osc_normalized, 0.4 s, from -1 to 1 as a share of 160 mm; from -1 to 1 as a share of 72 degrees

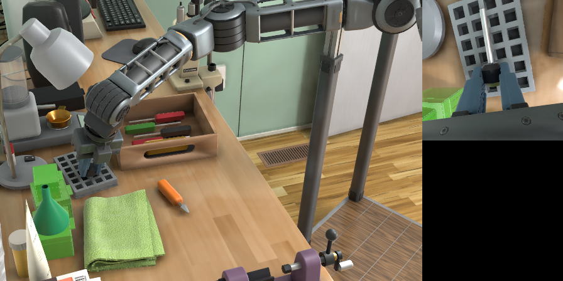R 976 -331 46, 1 -37 -93, -93 34 -15, 23. Camera 1602 559 878, -62 -53 -58, -66 75 3

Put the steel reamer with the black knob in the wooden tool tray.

[-0.209, 0.139, 0.338, 0.021, 0.017, -0.059, 1.00]
